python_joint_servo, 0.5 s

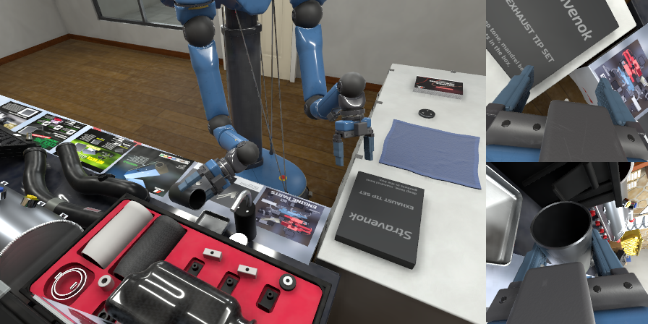R joints -5 15 97 -70 -88 -11, 570 -382 102, 24 -92 -30, -15 -34 93, 65. L joints -8 30 108 0 -109 10, 636 133 150, 49 -7 -87, 1 -100 9, 94. Torso joints 481. Camera 1206 -359 757, -73 18 -66, 28 96 -6
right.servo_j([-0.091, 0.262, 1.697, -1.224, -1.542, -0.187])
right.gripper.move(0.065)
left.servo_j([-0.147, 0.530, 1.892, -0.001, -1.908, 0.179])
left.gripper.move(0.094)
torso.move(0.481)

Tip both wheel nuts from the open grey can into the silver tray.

right.servo_j([-0.098, 0.235, 1.620, -1.299, -1.434, -0.451])
right.gripper.move(0.055)
left.servo_j([-0.146, 0.529, 1.893, -0.001, -1.908, 0.179])
